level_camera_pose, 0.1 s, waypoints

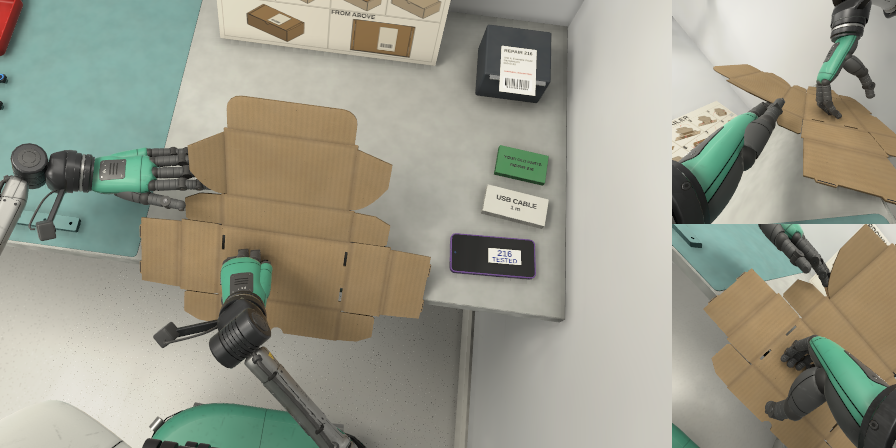R -128 1008 248, 1 100 3, -11 -3 99, 65, tips 15 4 124, 21 85 126, 5 82 125, -12 84 121, -27 89 109. L -242 970 393, 54 84 -2, -84 54 -8, 29, tips 55 -104 75, 24 -142 98, 5 -153 102, -18 -145 97, -40 -120 88. Base. Camera 1829, 2 94 34, 100 -3 0
R468752312501600503489497599065t500500500i500500500m500500500r500500500l500500500 L440743348554584498416554492029t500500500i500500500m500500500r500500500l500500500 B500500500

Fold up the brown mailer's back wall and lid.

R469756313501600499489501599077i500510499m500515501r499511501l499503499 L436745333541588477409540491029t500500499i504498498m499500500l499498497 B500499500
